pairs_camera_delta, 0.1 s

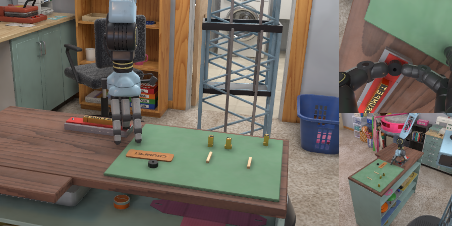R -139 35 1403, -1 92 38, 19 38 -91, 20, tips 0 -24 157, 30 95 177, 0 19 159, -30 94 176. Camera 1359, 3 -94 -35

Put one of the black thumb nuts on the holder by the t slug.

position x=-2 y=+1 z=+0 rotation rx=-0.6 ry=+23.9 rz=+8.9 grip=-15 thumb thumb_x=+0 thumb_y=+6 thumb_z=-2 index index_x=+0 index_y=+0 index_z=+0 middle middle_x=+0 middle_y=-9 middle_z=-4 ring ring_x=+0 ring_y=+0 ring_z=+0
